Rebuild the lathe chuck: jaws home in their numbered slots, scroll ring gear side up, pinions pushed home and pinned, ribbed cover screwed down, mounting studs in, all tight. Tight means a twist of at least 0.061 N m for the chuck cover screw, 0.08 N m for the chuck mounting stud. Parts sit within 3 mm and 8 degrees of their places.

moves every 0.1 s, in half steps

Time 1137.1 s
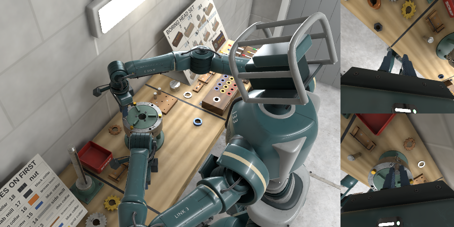C549 R453764477501600501449500586014e525711495 L479759396500600500499500600030e482699322

hold
R500500500500500500510
R500500500500500500508
hold
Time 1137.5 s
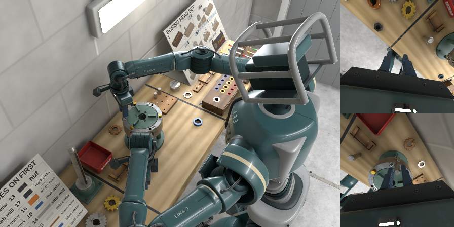C549 R453764477501600501449500586022e525711495 L479759396500600500499500600030e482699321

hold
R500500500500474500500
R500500500500428500500
R500500500500396500500
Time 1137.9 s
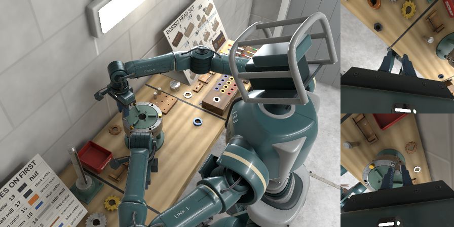C549 R453764477501600501422500563022e525711495 L479759396500600500499500600030e482699321

R500498500500386500500
R500498500500386500500
R500500500500384500500
R500500500501386498500
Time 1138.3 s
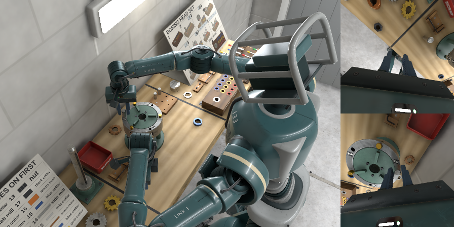C549 R453764477500600501400501492022e525710495 L479759396500600500499500600030e482699321

R500500500501384498500
R500500500500386500500
R500500500498384499500
R500500500498384499500
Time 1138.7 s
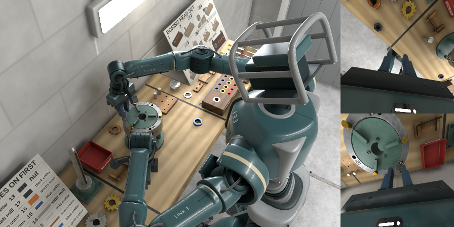C549 R453764477501600501452501412022e525710494 L479759396500600500499500600030e482699321

R498500499500386500500
R500500500500384500500
R500500500500384500500
R500500500500384500500
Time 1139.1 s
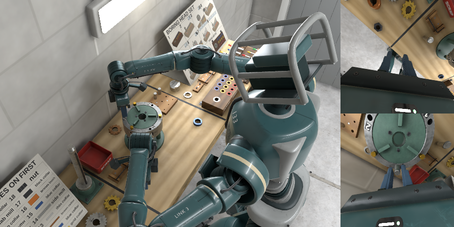C549 R453764477501600501536501407022e525710495 L479759396500600500499500600030e482699321

R500500500498386499500
R500500500498384499500
R500502500500386500500
R500502500500386500500
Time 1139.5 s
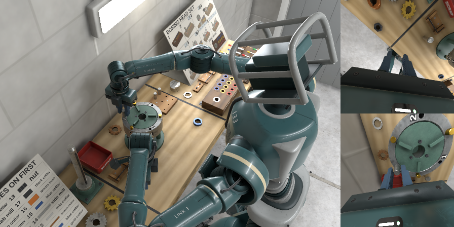C549 R453764477500600501595500468022e525710495 L479759396500600500499500600030e482699321

R500500500501384498500
R500500500501384498500
R500500500498384499500
R500500500498384499500
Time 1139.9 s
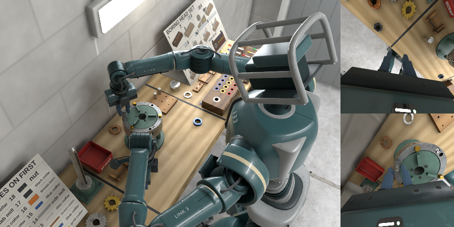C549 R453764477501600501585499553022e525710494 L479759396500600500499500600030e482699321

R500500500500386500500
R500500500500386500500
R500500500500386500500
R500500500500410500478
